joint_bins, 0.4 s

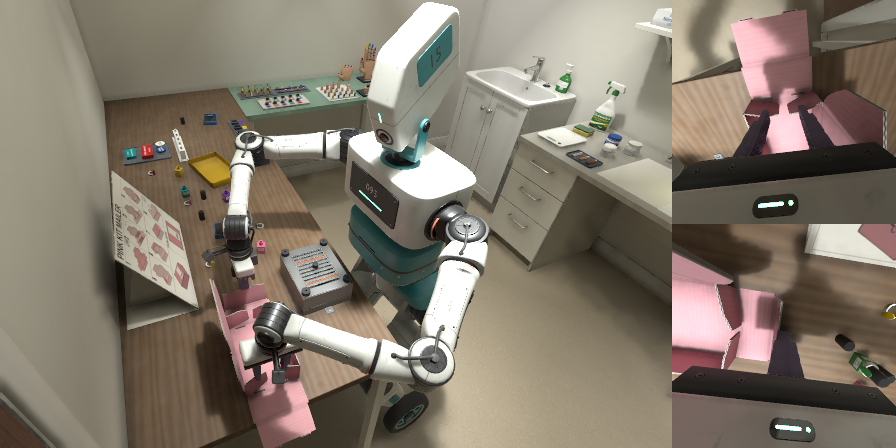R joints 87 32 -101 95 -94 77 -109, 468 -135 27, 1 0 -100, -12 -99 -1, 0. L joints 71 37 -71 87 -97 89 -50, 510 155 72, -2 -20 -98, 99 -13 1, 53. Torso joints 307. Base. Camera 675 641 953, -43 -64 -64, -85 52 5

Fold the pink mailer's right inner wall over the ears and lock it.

126 129 127 127 126 126 127 0 128 128 128 128 128 128 128 109 128 128 128 128
